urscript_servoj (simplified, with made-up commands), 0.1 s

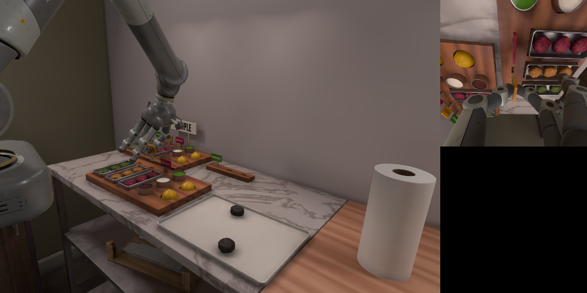R joints -16 31 3 107 13 52 154, 529 261 100, -11 33 -94, -98 -20 4, 0, tips 0 -11 175, 30 97 176, 0 11 177, -30 102 174. Torso joints 693. Base. Camera 85 -621 392, 63 73 -28, 76 -65 3
servoj([-0.2839, 0.5440, 0.0537, 1.8651, 0.2322, 0.9155, 2.6900])
rq_move(255)
set_thumb([0.000, -0.011, 0.175])
set_index([0.030, 0.097, 0.176])
set_middle([0.000, 0.011, 0.177])
set_ring([-0.030, 0.102, 0.174])
set_torso([0.693])
set_base([0.000, 0.000, 0.0000])

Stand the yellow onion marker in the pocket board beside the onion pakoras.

servoj([-0.2925, 0.5476, 0.0480, 1.8599, 0.2228, 0.9196, 2.7002])
set_thumb([0.000, 0.013, 0.163])
set_index([0.030, 0.096, 0.176])
set_middle([0.000, -0.026, 0.155])
set_ring([-0.030, 0.108, 0.170])
